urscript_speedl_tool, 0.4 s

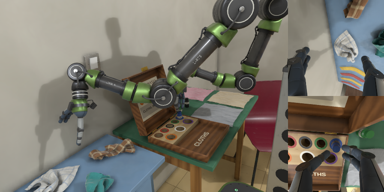R 158 479 1059, 0 100 3, 48 -3 88, 29, tips 0 -23 145, 12 22 147, -12 23 147. L -340 384 720, -48 88 0, 62 33 -71, 126, tips 0 75 145, 12 -74 147, -12 -74 147. Base. Camera 1357, -3 34 94, 100 10 0

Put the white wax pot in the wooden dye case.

speedl(in_tool([-0.009, 0.013, -0.004, 0.00, 0.00, 0.00]), a=5) # right
rq_move(191) # right
set_thumb([0.000, -0.005, 0.000]) # right
set_index([0.000, 0.003, 0.000]) # right
set_middle([0.000, 0.005, 0.000]) # right
speedl(in_tool([0.000, 0.000, 0.000, 0.00, 0.00, 0.00]), a=5) # left
rq_move(0) # left
set_thumb([0.000, 0.000, 0.000]) # left
set_index([0.000, 0.000, 0.000]) # left
set_middle([0.000, 0.000, 0.000]) # left
set_base([0.000, 0.000, 0.000])
